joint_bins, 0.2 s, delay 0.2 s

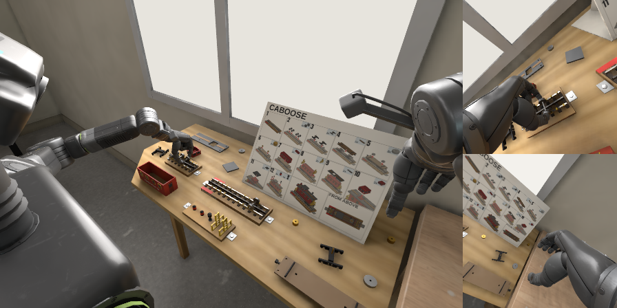R joints 111 70 -71 111 84 -93 40, 442 -330 298, 0 0 -100, 100 0 0, 62, tips 15 9 124, 21 85 126, 4 86 125, -12 86 122, -28 88 109. L joints 48 63 -41 108 52 -71 36, 513 338 49, 1 0 -100, -100 1 -1, 21, tips 15 -21 124, 15 -70 125, 7 -44 65, -10 -41 57, -22 -41 52. Torso joints 263. Base. Camera 53 -312 586, 62 54 -56, 64 -77 -3

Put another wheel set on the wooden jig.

128 128 128 128 128 128 128 164 128 128 128 128 128 128 128 128 128 128 128 128 128 128 128 132 128 130 129 131 123 127 18 128 128 128 128 128 128 128 128 128 128 128 128 128 128 128 128 128 128 128
